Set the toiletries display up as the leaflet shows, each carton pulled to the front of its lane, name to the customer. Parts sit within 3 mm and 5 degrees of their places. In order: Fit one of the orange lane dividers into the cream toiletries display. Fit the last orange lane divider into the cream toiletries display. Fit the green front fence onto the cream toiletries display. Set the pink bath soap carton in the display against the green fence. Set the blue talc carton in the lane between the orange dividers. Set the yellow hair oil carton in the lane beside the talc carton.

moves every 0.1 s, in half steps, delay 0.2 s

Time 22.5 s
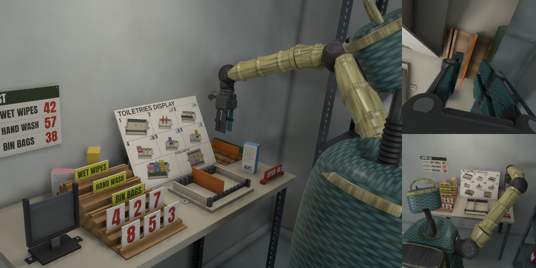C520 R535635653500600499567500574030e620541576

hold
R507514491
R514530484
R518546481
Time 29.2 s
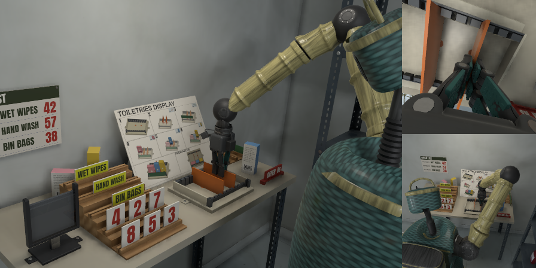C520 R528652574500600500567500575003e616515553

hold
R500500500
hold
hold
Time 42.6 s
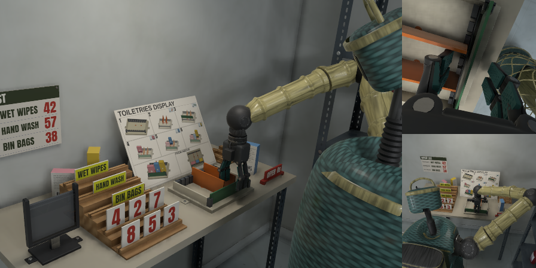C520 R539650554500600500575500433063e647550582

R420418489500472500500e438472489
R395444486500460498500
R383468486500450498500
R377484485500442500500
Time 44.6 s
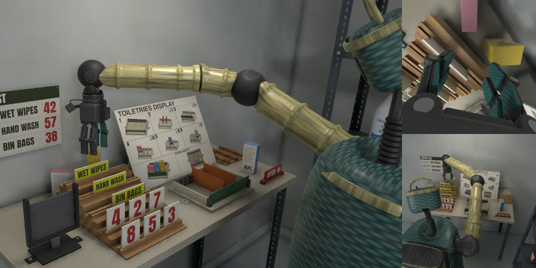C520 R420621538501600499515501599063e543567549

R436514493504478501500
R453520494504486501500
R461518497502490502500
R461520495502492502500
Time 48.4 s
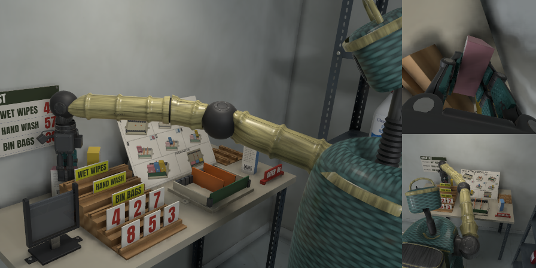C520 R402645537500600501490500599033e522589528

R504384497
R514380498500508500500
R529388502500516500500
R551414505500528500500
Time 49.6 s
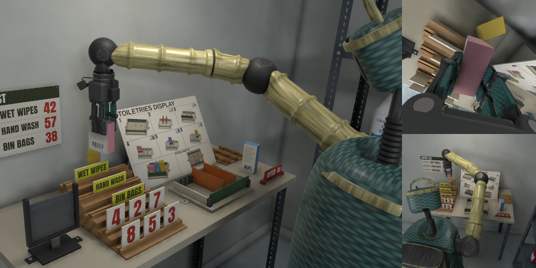C520 R435605539499600502553499585033e554557554

R622516507498588498500
R624516507498588498500
R622514507498586498500
R622514507500584500500e613468527
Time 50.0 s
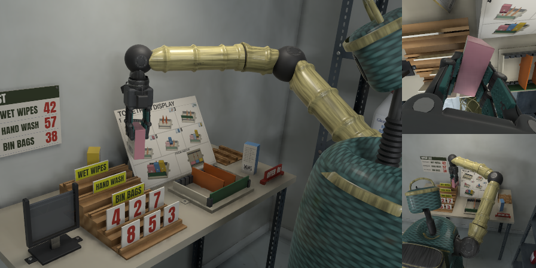C520 R461608541499600501593500536033e579548567

R622514507500580498500
R622518507498574498500
R620522507498566498500
R614530506500556498500
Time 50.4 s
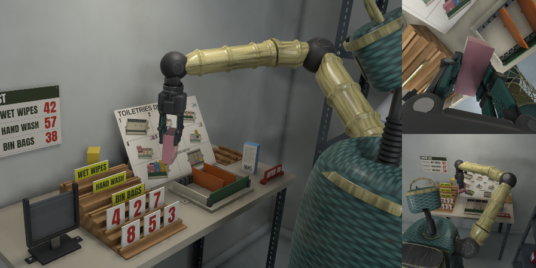C520 R487611543499600501597501475033e603540572

R600544504500542498500
R575554504500528498500
R541552502e528520514
R514540500
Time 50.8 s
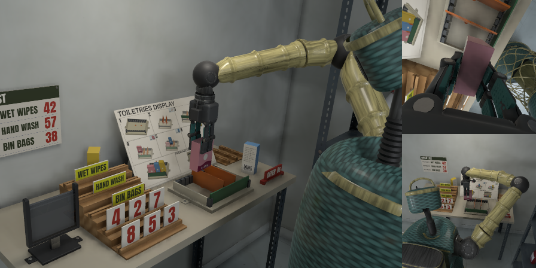C520 R511618544499600501578501438033e625537575

R502522498
hold
hold
hold
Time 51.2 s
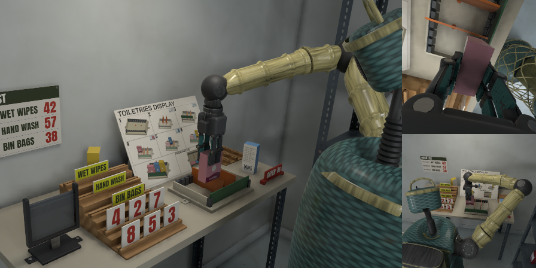C520 R516627545500600500575500434033e629540577

R498514502
R498528502498502498500
R500538500
R500542500498500498500
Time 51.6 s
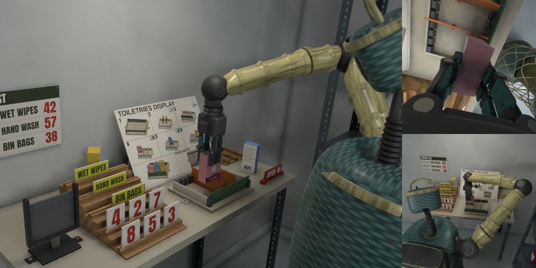C520 R516628545500600500575500434033e628541577

R500544500
R500542500
R500534498
R502524498
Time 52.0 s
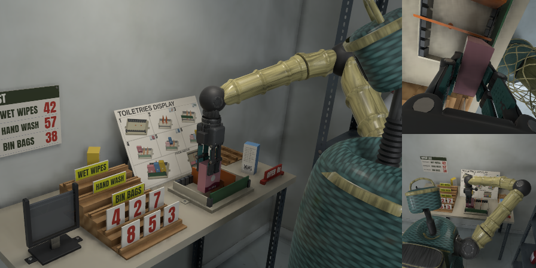C520 R516636545501600499574498433033e626544579

R502514498
R502506498
R503504495
R503504495
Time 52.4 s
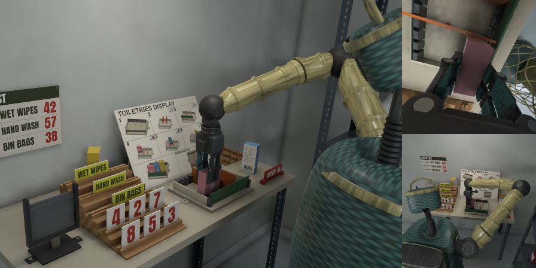C520 R516643545501600499574498433033e624546580

R502506498e501508506
R502506498
hold
hold
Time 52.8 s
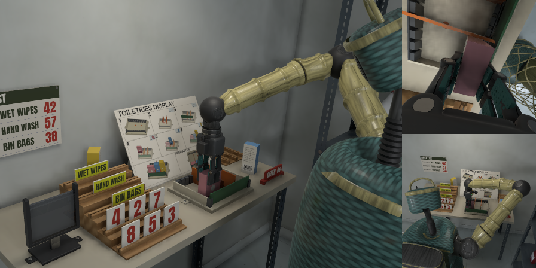C520 R517644544501600499574498433033e624547580

hold
R500498500500500500500
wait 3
R500500498500500500530
hold
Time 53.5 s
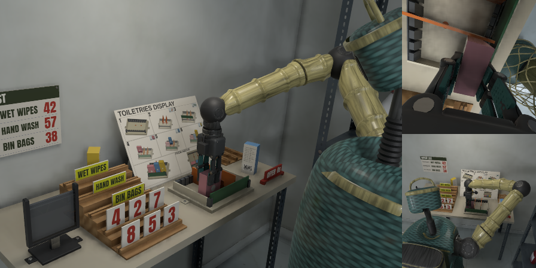C520 R517644544501600499574499433033e625547580

hold
hold
R498498500
R498484500
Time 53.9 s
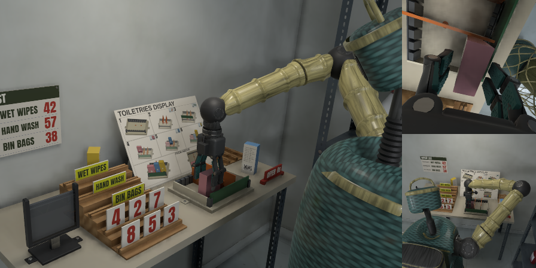C520 R517644544501600499574499433064e625547580

R500462500
R500428498
R500398498500500498500
R500380498e525464478
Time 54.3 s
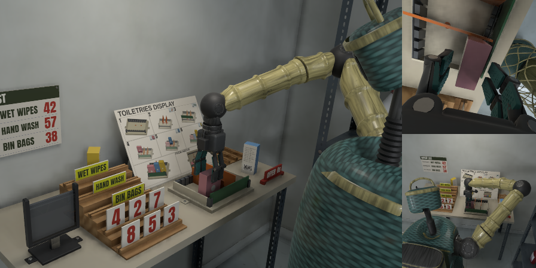C520 R517639544501600499574499433064e626545580

R500372498e525464478
R502374498e525462476
R507380493e523462475
R523404477
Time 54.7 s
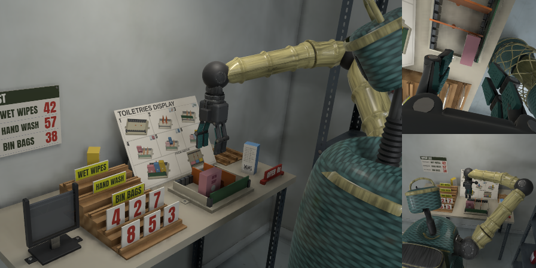C520 R517613544501600499574499433064e631537575

R543430460
R550458455
R543478462
R525492476
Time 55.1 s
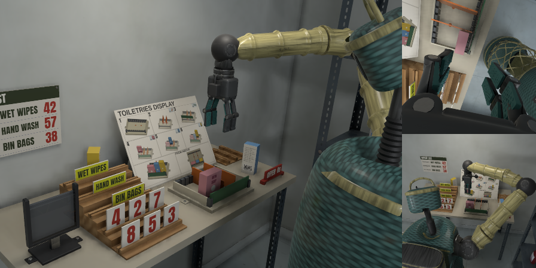C520 R523594538501600499574499433064e638530570

hold
R500502498
hold
hold
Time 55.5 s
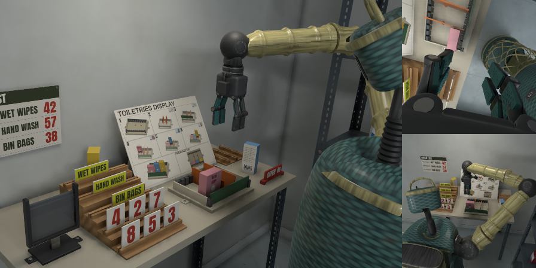C520 R528592534501600499574499433064e643528568

hold
B499500498
B494500489
B486500475
R506496497 B478501460
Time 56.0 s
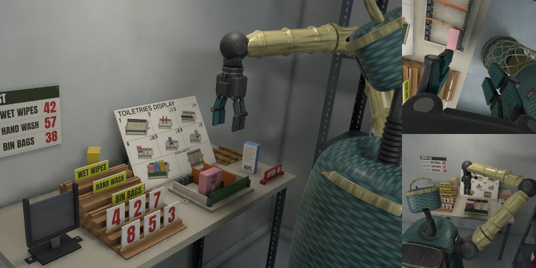C520 R528592534501600499574498433064e643528568

R508496497500500502500 B471501447
B465502439
B461502432
R502496498 B460503429
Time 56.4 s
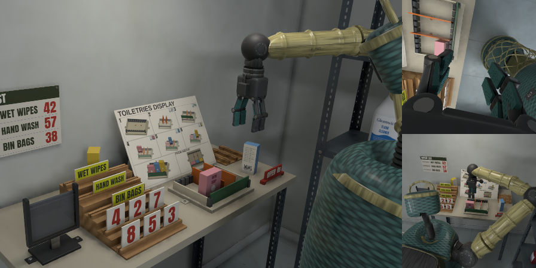C520 R548593536501600499566498425064e666528556

R500498498 B460503428
B461502433
B466502441
B471502449
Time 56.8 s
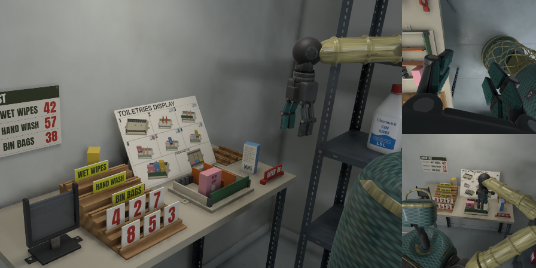C520 R585592532501600498549498413064e705528527

B478501462
B486501477
R492502503
R492502503
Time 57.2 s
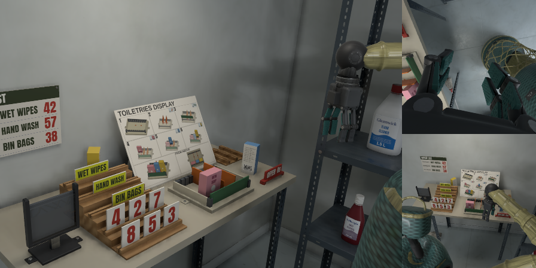C520 R611592524500600499535499406064e729529501

hold
hold
R500500500500498500503 B500500500
R490506516500494500500
